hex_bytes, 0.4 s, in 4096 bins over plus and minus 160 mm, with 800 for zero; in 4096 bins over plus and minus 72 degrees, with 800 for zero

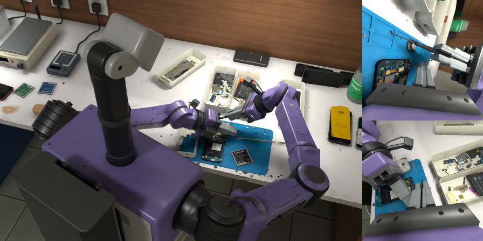R 172 1101 1000, -65 71 28, 39 0 92, 7. L 172 1132 955, 88 47 7, 47 -88 -5, 0. Base. Camera 1165, 0 75 66, 100 0 0

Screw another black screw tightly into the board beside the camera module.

8387FB7C5800800800FFF800800800800800800FF0800800800
